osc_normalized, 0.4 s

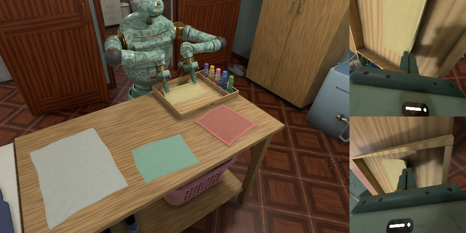R 486 -75 37, 48 -1 -88, -88 1 -48, 2. L 492 132 38, 49 0 -87, -87 0 -49, 2. Base. Camera 1487 -658 795, -64 41 -64, 54 84 0

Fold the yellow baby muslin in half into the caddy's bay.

[-0.071, -0.004, -0.034, 0.001, -0.026, 0.010, 1.00, -0.069, -0.003, -0.035, 0.006, -0.023, 0.001, 1.00, 0.000, 0.000, 0.000]
